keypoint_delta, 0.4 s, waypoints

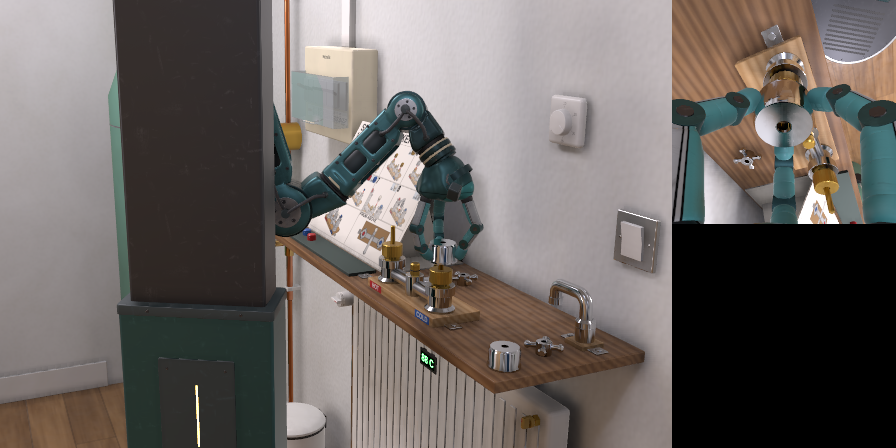R 185 380 1341, 0 100 0, -88 0 47, 42, tips 0 -30 152, 26 15 152, -24 14 152. Base. Camera 1458, 0 24 97, 100 0 0

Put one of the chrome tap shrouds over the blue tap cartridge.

R499502500488500507513501494t500527487i467479479m530483482 B500500500
